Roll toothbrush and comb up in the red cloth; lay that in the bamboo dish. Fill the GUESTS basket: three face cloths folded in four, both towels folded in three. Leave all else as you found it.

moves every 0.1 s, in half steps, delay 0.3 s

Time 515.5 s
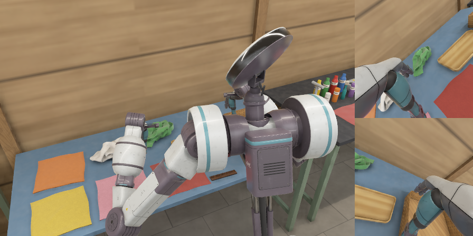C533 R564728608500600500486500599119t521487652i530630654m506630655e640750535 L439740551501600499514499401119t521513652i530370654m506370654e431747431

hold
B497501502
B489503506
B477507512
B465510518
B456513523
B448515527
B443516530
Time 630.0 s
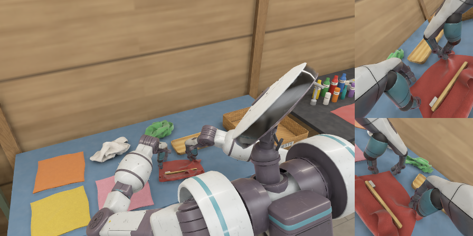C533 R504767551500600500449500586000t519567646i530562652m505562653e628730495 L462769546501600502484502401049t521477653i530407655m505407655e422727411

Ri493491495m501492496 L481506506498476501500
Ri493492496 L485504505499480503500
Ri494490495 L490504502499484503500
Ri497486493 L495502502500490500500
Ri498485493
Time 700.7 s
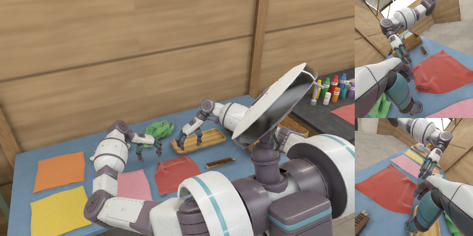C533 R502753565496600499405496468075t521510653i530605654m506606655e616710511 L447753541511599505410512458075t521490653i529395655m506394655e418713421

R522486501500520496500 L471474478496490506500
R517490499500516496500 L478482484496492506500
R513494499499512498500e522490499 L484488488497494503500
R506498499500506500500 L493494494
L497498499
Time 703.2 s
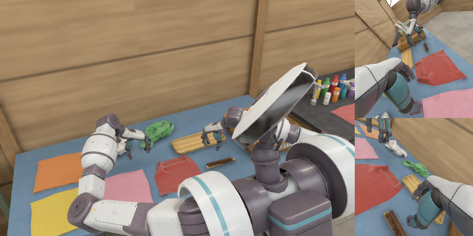C533 R532749556499600499430500571052t521522653i530594654m506594655e657710497 L435740533502600500416501446075t521490653i529395655m506394655e409707412

R529534481499532498500
R525532482501528497500
R518526486501520497500
R512518488500514500500
R507512495500508500500
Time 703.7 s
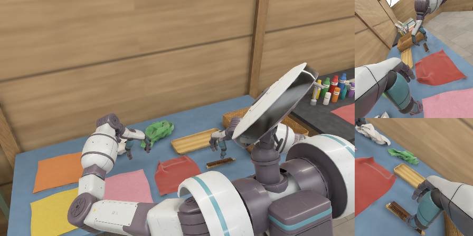C533 R540757551499600500456500590053t521521653i530594654m506594655e662715491 L435740533502600500416501446075t521490653i529395655m506394655e410707412

R502504499
R500500500499500498500
hold
R500502500
R499506498
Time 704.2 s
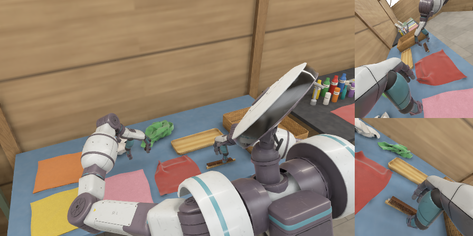C533 R544761548499600500468500595053t521521653i530594654m506594655e663718488 L435740533502600500416501446075t521490653i529395655m506394655e410707412

R497512499
R498518501
R498522501e500502500
R497524499
R497524499
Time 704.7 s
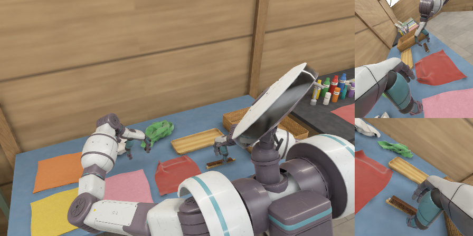C533 R543763548500600500467500595053t521521653i530594654m506594655e663719488 L435740533502600500416501446075t521490653i529395655m506394655e409707412

R497522499
R500520500
R500516500
R500512500
hold
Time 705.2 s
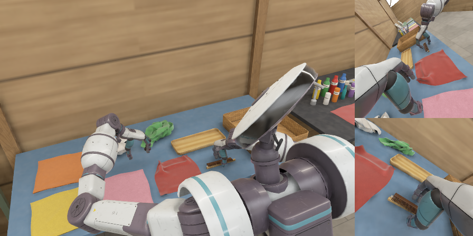C533 R543769548500600500467500595053t521521653i530594654m506594655e662720487 L435740533502600500416501446075t521490653i529395655m506394655e409707412

hold
hold
Rt500503500i500497500m500496500
Rt500505500i500496500m500495500
Ri500496500m500495500
Rt500504500i500496500m500495500
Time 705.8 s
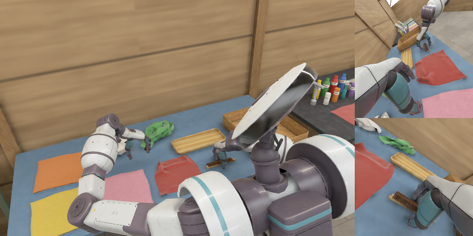C533 R543771548500600500467500595053t521521653i530594654m506594655e662721486 L435740533502600500416501446075t521490653i529395655m506394655e409707412

Rt500504500i500496500m500495500
Ri500496500m500495500
Rt500503500i500496500m500495500
Rt500504500i500496500m500495500
Ri500496500m500495500
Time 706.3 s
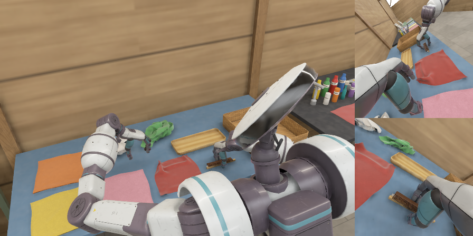C533 R543771548500600500467500595040t522527653i530588654m506587655e662721486 L435740533502600500416501446075t521490653i529395655m506394655e409707412

Rt500504500i500496500m500494500
Rt500499500i500496500m500499499
Ri500496500m500500499
Ri500496500
Rt500504500i500501500m500498500
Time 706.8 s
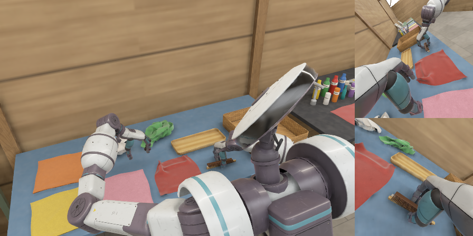C533 R543771548500600500467500595030t522531653i530582654m506580655e662721486 L435740533502600500416501446075t521490653i529395655m506394655e409707412

Rt500509499i500499500m500497500
Rt501512498i500497499m500496499
Ri500495499
Ri500493498m500494498
hold
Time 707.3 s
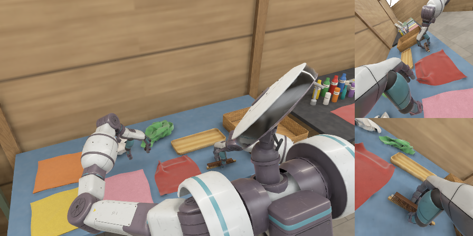C533 R543771548500600500467500595029t522531653i530581655m506580655e662721486 L435740533502600500416501446075t521490653i529395655m506394655e409707412

hold
Rt500510498
hold
hold
R500496500
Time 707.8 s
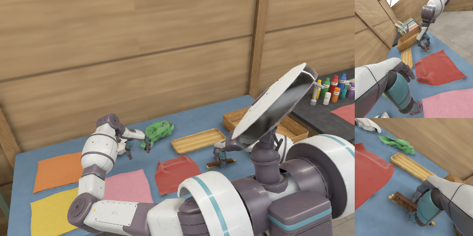C533 R543771548500600500467500595027t522532653i530580654m505579655e662721486 L435740533502600500416501446075t521490653i529395655m506394655e409707412

R500490500
R500486500
R500484500
R500480500
R498480501
R498482501501498497500
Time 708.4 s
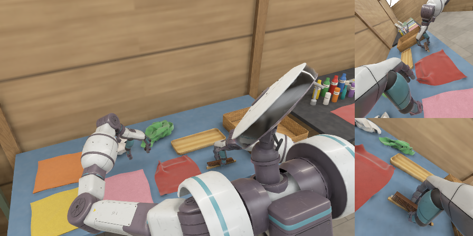C533 R543769548500600500467500595027t522532653i530580654m505579655e662721487 L435740533502600500416501446075t521490653i529395655m506394655e409707412

R500484500
R500486500500500500500
R500490500
hold
R500498500
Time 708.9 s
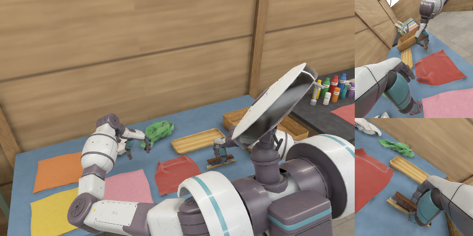C533 R543764548501600500467500594027t522532653i530580654m505579655e662719488 L435740533502600500416501446075t521490653i529395655m506394655e409707412

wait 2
R486498493
R472494486e478506510
R459494481e466510513
R449494479e457516512
R445496474e451520513
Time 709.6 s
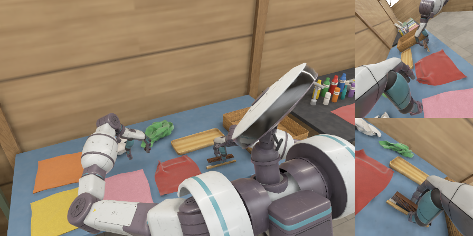C533 R541763548500600500467500594027t522532653i530580654m505579655e661719488 L435740533502600500416501446075t521490653i529395655m506394655e409707412

R442494473e449522514
R441494471e447522513
R441496471e446520511
R442498473e447518508
R442500473e444518507
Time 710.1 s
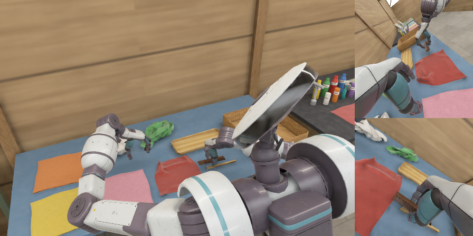C533 R528761541500600500467500594027t522532653i530580654m505579655e649724492 L435740533502600500416501446075t521490653i529395655m506394655e410707412

R441500471e444518507
R441500471e443518505
R441502471e444518503
R443504470e444516501
R443506470e445516500
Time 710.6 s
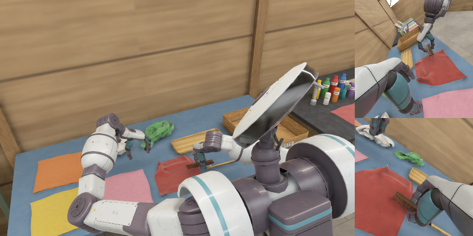C533 R512761534501600500467500594027t522532653i530580654m505579655e634729494 L435740533502600500416501446075t521490653i529395655m506394655e410707412

R442506473e445514498
R442510473e445514498
R445514474e448514497
R456526480501500502500e461516491
R470534487e475514489
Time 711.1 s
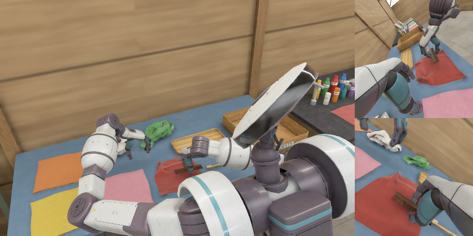C533 R496762526501600500467500594027t522532653i530580654m505579655e618733495 L435740533501600500416501446075t521490653i529395655m506394655e410707412

R483534490
R491524495
R497512497
hold
R500502500
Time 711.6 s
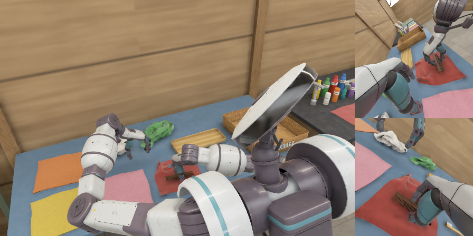C533 R486769521500600500467500594027t522532653i530580654m505579655e608737493 L435740533502600500416501446075t521490653i529395655m506394655e409707412

hold
Rt499508499i500496499m501496499
Rt500503500i500499500m500499500
Rt500499500i500501500m500501500
hold
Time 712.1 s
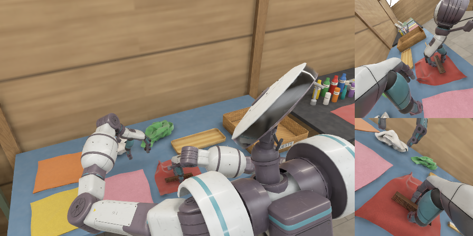C533 R485771521500600500467500594027t522532653i530580654m505579655e608738492 L435740533502600500416501446075t521490653i529395655m506394655e409707412

Ri500501500m500501500
Rt500499500i500501500m500501500
Rt500497500i500503500m500503500
Rt500493500i500507500m500508500
Rt500494500i500508500m500509500
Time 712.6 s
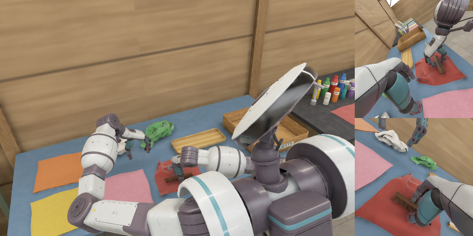C533 R485771521500600500467500594031t522530654i530581655m505580655e608738492 L435740533502600500416501446075t521490653i529395655m506394655e409707412

Rt500498500
Rt500501500
hold
hold
hold
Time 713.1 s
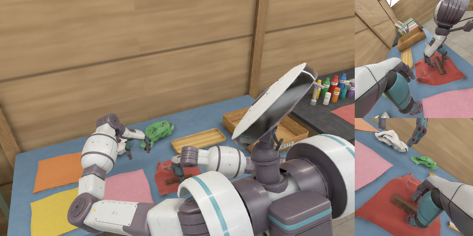C533 R485771521500600500467500594045t521524654i530589655m505589655e608738492 L435740533502600500416501446075t521490653i529395655m506394655e409707412

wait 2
R500494500
R500486500
R500480500
R500476500
R498474501
R498474501
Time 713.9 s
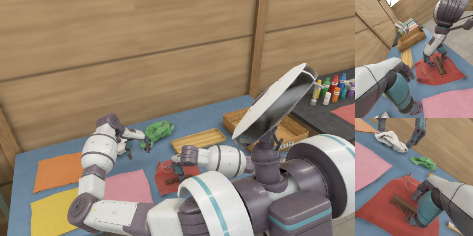C533 R485769521500600500467500594045t522525654i530590655m505590655e608738492 L435740533502600500416501446075t521490653i529395655m506394655e409707412

R500480500
R500488500
R500494500
hold
hold
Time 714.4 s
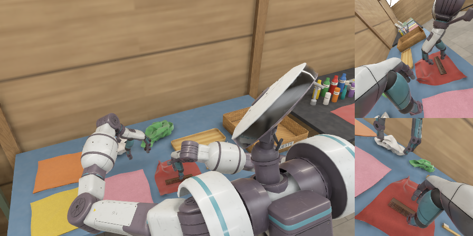C533 R485763521500600500467500594045t522525654i530590655m505590655e607736494 L435740533502600500416501446075t521490653i529395655m506394655e409707412

hold
Rt500499500i500502501m500499499
Rt499491501i498512502m501489493
Rt499477502i495524502m502470472
Rt500471500i493533498m502469454
Rt501471497i496524497m499478452
Rt501481496i496517495m500492471
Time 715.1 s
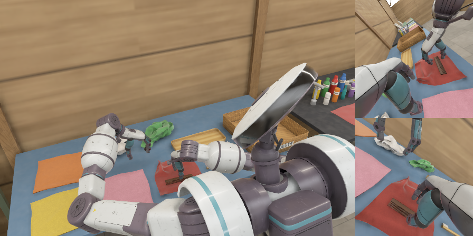C533 R485762521500600500467500594049t521521654i529598656m506583650e607736494 L435740533502600500416501446075t521490653i529395655m506394655e409707412

Ri497507498m501498485
Rm501499493
hold
hold
R513498505t500509502i500489502m500500499e511492506
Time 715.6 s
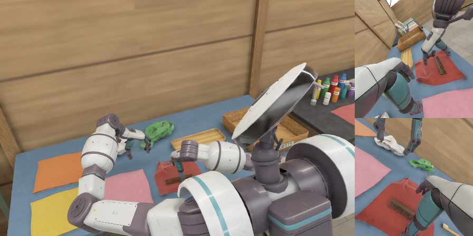C533 R485762521500600500467500594085t522487652i523629653m508555597e607736494 L435740533502600500416501446075t521490653i529395655m506394655e409707412

R527496512499502498500t500513502i500486502e527490506
R539496518t500515501i500484501e537492504
R546496519t500512500i500488500e546492501
R553496521t499510500i499489500e553492501
R554494524t499510500i499490496e555490502
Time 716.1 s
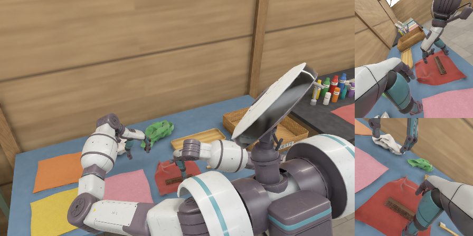C533 R489762522500600500468500595070t522496653i522618654m508554593e609735495 L435740533502600500416501446075t521490653i529395655m506394655e409707412

R554498524t500509496i501489490e555490500
R554498524t501511489i502490485e556488497
R554498524t502510485i503491485e556486497
R556500523t502507487i503491490e555486496
R555502522t502506490i502491496e554486494
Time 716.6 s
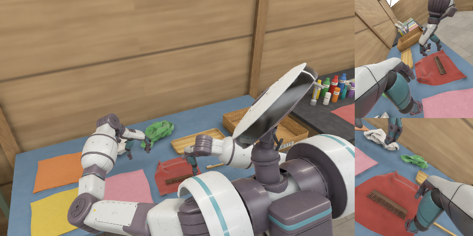C533 R503761529501600500468500595043t521513651i522598647m508554593e623732495 L435740533502600500416501446075t521490653i529395655m506394655e409707412

R554498522t501507494i501490499e554484494
R554500524t500510496i500495500e554482494
R554502524t500509499i501495500e553482492
R556502523t500507499i500497500e552482490
R556504523t500501500e553482487
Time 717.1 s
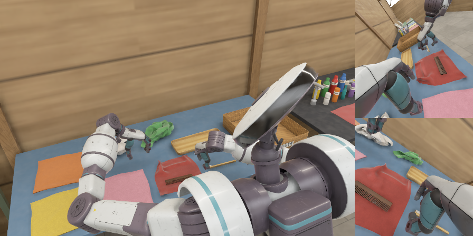C533 R518761535501600500468500595023t524526634i526584635m508554593e638728493 L435740533502600500416501446075t521490653i529395655m506394655e409707412

R556506523t500501500e551480486
R554508522t500502500i500499500e551480486
R554512522t500504500e548480485
R551518521t500502499i500497499m500500499e546484484
R538526516t500501500i500499500m501500500e532492484
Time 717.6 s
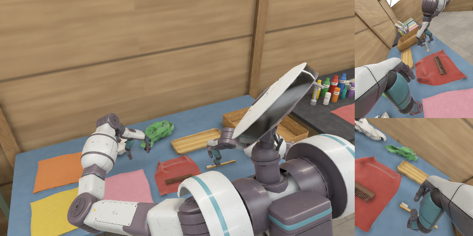C533 R534762541501600500468500595014t524533633i526580635m508554593e653723490 L435740533502600500416501446075t521490653i529395655m506394655e409707412

R520538506i500499500e518502486
R510534502i500501501
R503526503t500501500i500501500
R501514502m499500500
hold
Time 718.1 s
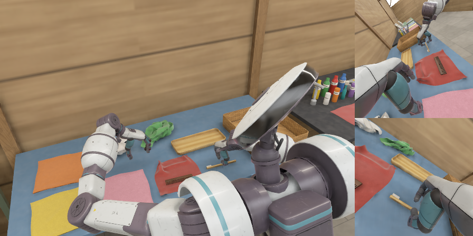C533 R544769545501600500468500595010t524536633i526579635m509554593e663720486 L435740533502600500416501446075t521490653i529395655m506394655e410707412

hold
hold
R500502500
R500506500
R500508500
R500508500
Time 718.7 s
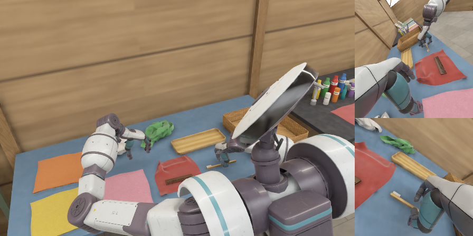C533 R544771545501600500468500595010t524537633i526580635m508554593e663721485 L435740533502600500416501446075t521490653i529395655m506394655e410707412

R500508500
R500508500501502502500
R500508500
R500508500500500500500
R500508500
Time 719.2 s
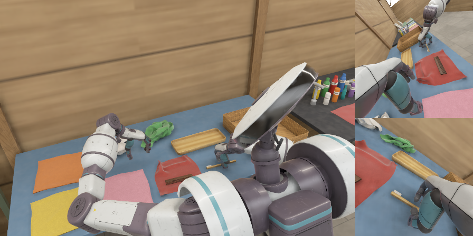C533 R544774545500600500468500595010t524537633i526580635m508554593e663722485 L435740533502600500416501446075t521490653i529395655m506394655e410707412

R498510501
R498510501
R500508500
R502508499
R500508500
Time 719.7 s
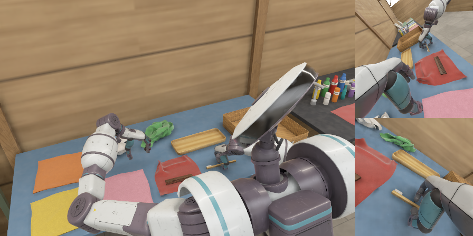C533 R544776545500600500468500595010t524537633i526580635m508554593e663723484 L435740533502600500416501446075t521490653i529395655m506394655e410707412

R500506500
hold
R500500500
Ri500501501
hold
Ri499501501
hold
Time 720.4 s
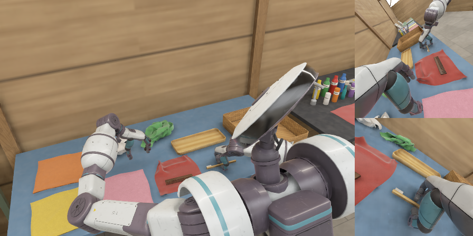C533 R544777546500600500468500595009t524537633i526579635m508554593e663723484 L435740533502600500416501446075t521490653i529395655m506394655e410707412

hold
Rt500501500i500499501
Rt500504500i500496500
Ri501495500
Rt500504500i501495500
Ri501495500
Rt500502500i500496500
Rt500503500i500496500
Rt500503500i500496500
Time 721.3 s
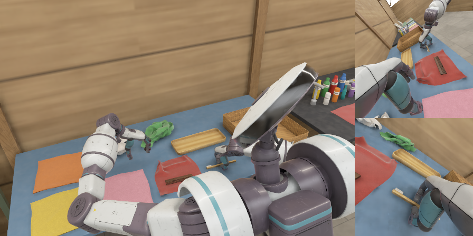C533 R544777546500600500468500595003t524541633i527574635m508554593e663723484 L435740533502600500416501446075t521490653i529395655m506394655e410707412

Rt500504500i501496501
Rt500500499i500499500
Rt500502498i500498498m500500497
R499504498m500499496
Rt501504499i501497499
